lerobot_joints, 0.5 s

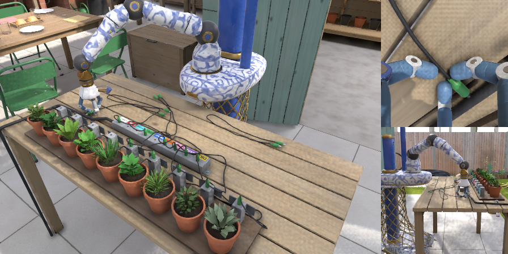R joints 51 64 26 74 149 -49 149, 518 -337 -1, 1 0 -100, 97 22 0, 17, tips 0 -17 132, 13 8 132, -14 8 132. Torso joints 561. Base. Camera 1151 736 736, -64 -49 -58, -60 80 -1
{"j1.pos": 51.4, "j2.pos": 64.0, "j3.pos": 25.7, "j4.pos": 74.0, "j5.pos": 148.7, "j6.pos": -48.6, "j7.pos": 149.3, "grip.pos": 12, "thumb_x.pos": 0.0, "thumb_y.pos": -17.2, "thumb_z.pos": 132.0, "index_x.pos": 13.4, "index_y.pos": 8.2, "index_z.pos": 132.0, "middle_x.pos": -13.9, "middle_y.pos": 8.4, "middle_z.pos": 132.1, "t1.pos": 560.6, "forward.pos": 0.0, "left.pos": 0.0, "turn_left.pos": 0.0}

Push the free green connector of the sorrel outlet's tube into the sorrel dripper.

{"j1.pos": 51.4, "j2.pos": 64.2, "j3.pos": 25.7, "j4.pos": 73.8, "j5.pos": 148.7, "j6.pos": -48.6, "j7.pos": 149.2, "grip.pos": 3, "thumb_x.pos": 0.0, "thumb_y.pos": -9.5, "thumb_z.pos": 132.7, "index_x.pos": 11.6, "index_y.pos": 6.2, "index_z.pos": 132.6, "middle_x.pos": -5.9, "middle_y.pos": 3.4, "middle_z.pos": 132.8, "t1.pos": 560.5, "forward.pos": -0.1, "left.pos": 0.2, "turn_left.pos": 0.0}
